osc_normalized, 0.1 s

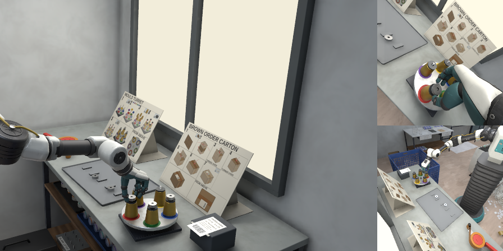R 401 -611 132, -1 0 -100, 100 -7 -1, 35, tips 15 21 124, 24 71 125, 6 71 125, -10 41 66, -22 39 59. Base. Camera -552 -1465 827, 79 53 -31, 57 -82 7

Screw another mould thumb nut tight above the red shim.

[-0.002, -0.003, -0.001, 0.000, 0.001, 0.178, 0.28, -0.003, 0.006, 0.000, 0.000, 0.000, 0.000, 0.000, 0.000, 0.000, 0.000, 0.000, 0.000, 0.000, 0.000, 0.000, 0.000, 0.000, 0.000]
